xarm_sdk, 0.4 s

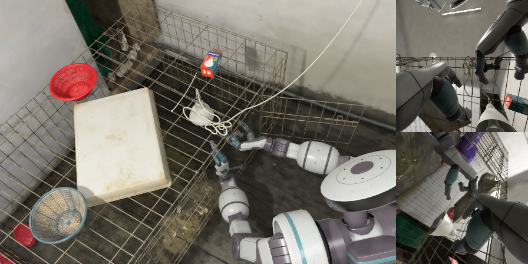R 883 231 449, 87 44 24, -46 89 5, 45, tips 21 13 153, 22 102 154, 9 54 93. L 841 346 408, 78 27 57, 60 -6 -80, 46, tips 22 -12 154, 22 -102 155, 8 -55 93. Camera -93 420 1975, 55 -1 -84, -18 -98 -11
right.set_servo_cartesian([883.1, 230.8, 448.7, 11.1, 75.6, 38.3])
right.set_gripper_position(318)
right.move_thumb(21.4, 13.2, 153.0)
right.move_index(21.6, 102.3, 154.4)
right.move_middle(8.8, 54.0, 93.1)
left.set_servo_cartesian([841.2, 345.7, 408.2, -54.4, -11.9, -79.3])
left.set_gripper_position(325)
left.move_thumb(21.8, -12.5, 153.6)
left.move_index(21.7, -102.2, 154.6)
left.move_middle(8.4, -54.5, 93.1)

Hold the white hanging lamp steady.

right.set_servo_cartesian([934.2, 289.0, 439.6, 0.8, 66.5, 28.2])
right.move_thumb(21.5, 12.6, 153.0)
right.move_index(21.8, 102.5, 154.4)
right.move_middle(8.8, 54.0, 93.2)
left.set_servo_cartesian([864.7, 365.7, 405.4, -48.2, -15.9, -82.6])
left.move_thumb(21.7, -12.8, 153.6)
left.move_index(21.7, -102.1, 154.6)
left.move_middle(9.1, -54.5, 92.7)
